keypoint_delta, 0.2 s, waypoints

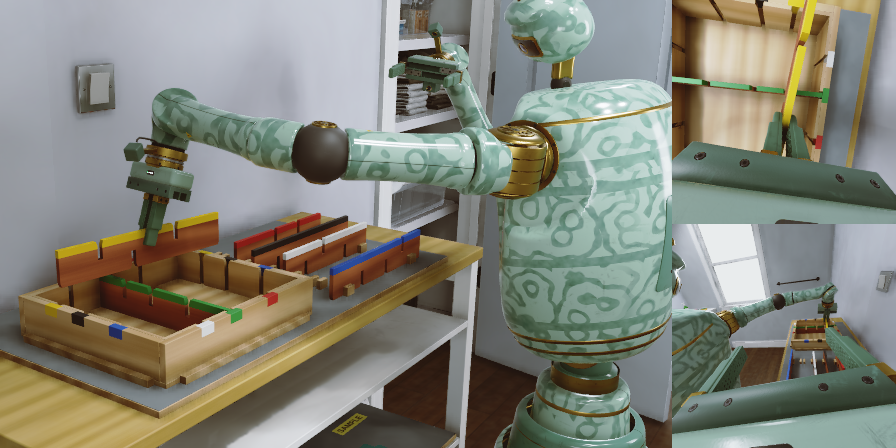R 180 182 1821, -40 7 -91, -91 -10 40, 110. L -305 414 1379, -20 94 -26, -77 1 64, 7. Base. Camera 556, 1 27 96, 100 -3 0

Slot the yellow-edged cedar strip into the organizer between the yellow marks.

R501500500500500499500499499 L487501493509499488501499501 B500500501
